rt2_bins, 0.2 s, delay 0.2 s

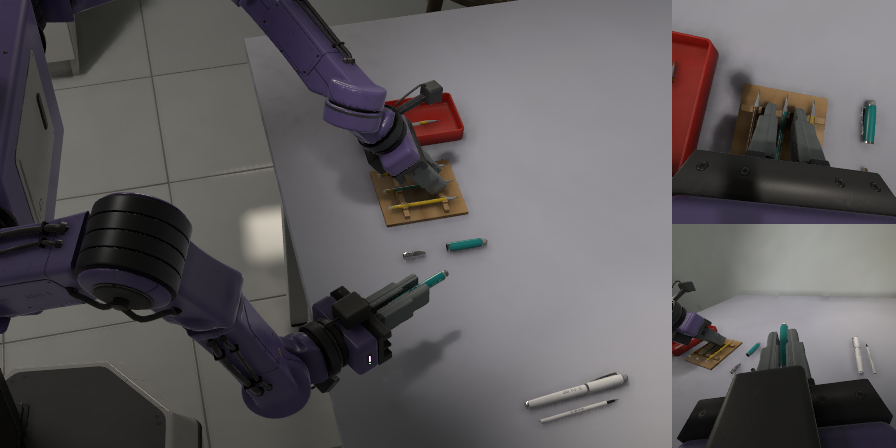R 583 -179 895, 85 53 -1, 53 -84 8, 10. L 655 121 781, 57 8 -82, 14 -99 0, 20. Camera 423 -1019 1983, 5 66 -75, 100 -8 -1

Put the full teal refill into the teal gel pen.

0 128 128 128 128 128 128 255 128 128 128 128 128 128 254
